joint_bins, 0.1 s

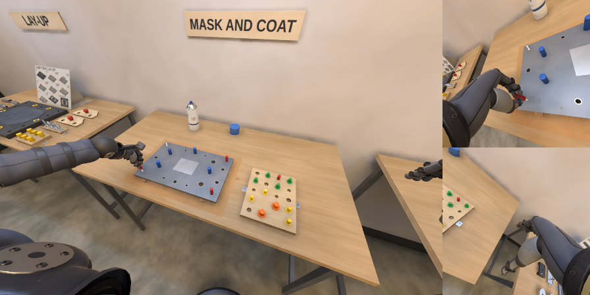R joints 94 86 -74 123 -101 77 -142, 460 -370 278, 0 0 -100, 100 0 0, 96, tips 15 -12 123, 21 106 124, 4 106 125, -13 107 122, -28 104 102. L joints 32 91 -52 105 53 -45 60, 471 534 72, 0 -1 -100, -90 -45 0, 4, tips 15 -36 124, 23 -54 125, 6 -56 126, -10 -43 56, -22 -42 51. Torso joints 735. Base. Head 18 41. Camera 130 26 594, 72 23 -66, 31 -95 0

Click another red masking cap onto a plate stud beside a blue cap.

128 128 128 128 128 128 128 255 128 128 128 128 128 128 128 128 128 128 128 128 128 128 128 127 127 128 128 126 128 129 0 128 128 128 128 128 128 128 128 128 128 128 128 128 128 128 128 128 128 128 128 128
